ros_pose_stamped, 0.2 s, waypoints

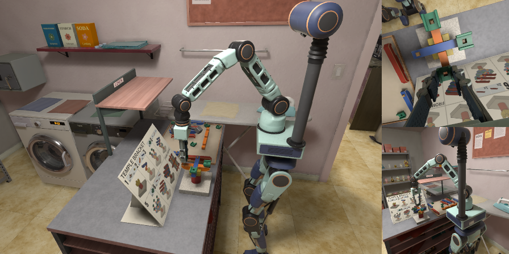R 446 321 176, 0 0 -100, -5 100 0, 31. Base. Camera 182 1160 844, 22 -84 -50, -97 -24 -3
pose: {position: {x: 0.4456, y: 0.3214, z: 0.1763}, orientation: {x: -0.023, y: 1.000, z: -0.002, w: 0.000}}
gripper: {position: 0.0308}
base: {forward: 0.0000, left: 0.0000, turn_left: 0.000}

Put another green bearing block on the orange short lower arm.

pose: {position: {x: 0.4442, y: 0.3239, z: 0.1765}, orientation: {x: -0.026, y: 1.000, z: 0.002, w: 0.000}}
gripper: {position: 0.0221}
